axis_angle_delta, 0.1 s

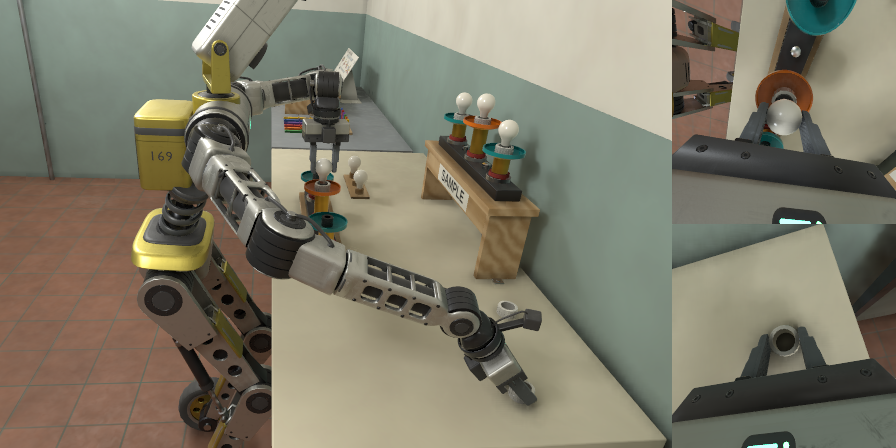R 582 -541 21, 67 0 -74, 0 -100 0, 38. L 296 83 182, 0 0 -100, 100 10 0, 43. Base. Camera 153 -1155 618, 13 89 -43, 99 -12 7

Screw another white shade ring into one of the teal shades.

right position: 0.0 0.0 0.0; rotation: -0.96 -0.22 -0.16 0.1; gripper: 2.5
left position: 0.0 0.1 0.0; rotation: 0.00 0.00 1.00 1.0; gripper: 5.6
base: 0.0 0.0 0.0
